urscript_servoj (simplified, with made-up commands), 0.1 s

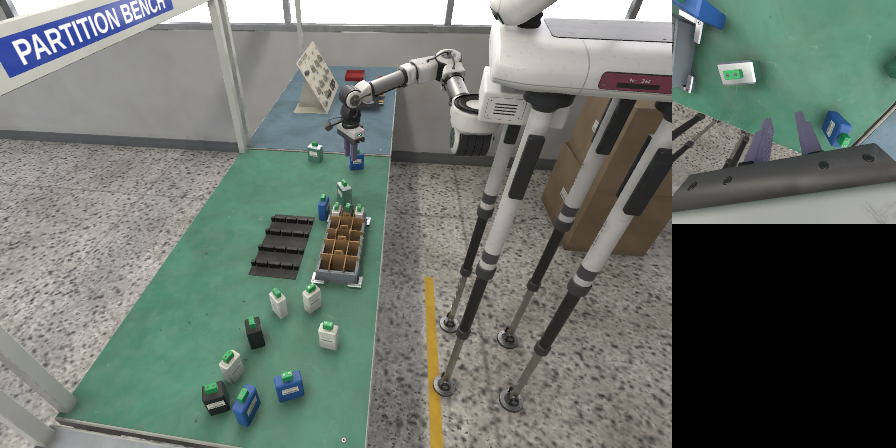R joints 78 106 -93 120 -78 80 -9, 640 -128 146, 0 0 -100, 75 -66 0, 31. Torso joints 651. Base. Camera 320 1067 852, 24 -73 -64, -96 -29 -2
servoj([1.3587, 1.8477, -1.6269, 2.0899, -1.3549, 1.3891, -0.1484])
rq_move(183)
set_torso([0.651])
set_base([0.000, 0.000, 0.0000])

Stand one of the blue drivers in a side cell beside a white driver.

servoj([1.4460, 1.8476, -1.6538, 1.9818, -1.3472, 1.3891, -0.0908])
set_base([0.000, 0.000, -0.0001])
